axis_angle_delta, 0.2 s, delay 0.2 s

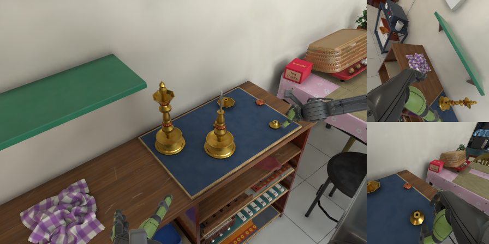R 432 -431 57, 48 10 -87, 20 -98 0, 33, tips 15 14 109, 16 80 110, 7 43 74, -10 41 66, -22 39 59. L 407 301 332, 61 -76 -24, -64 -65 41, 96, tips 15 12 123, 21 -106 124, 4 -106 125, -13 -107 122, -28 -104 102. Base. Camera 110 454 841, 54 -52 -66, -73 -68 -6

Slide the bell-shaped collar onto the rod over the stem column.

right position: 2.2 0.5 -3.9; rotation: 0.89 0.45 0.01 0.7; gripper: 3.3; thumb: 0.0 0.0 0.0; index: 0.0 0.0 0.0; middle: 0.0 0.0 0.0; ring: 0.0 0.0 0.0; little: 0.0 0.0 0.0
left position: 0.0 0.0 0.0
base: 0.0 0.0 0.0
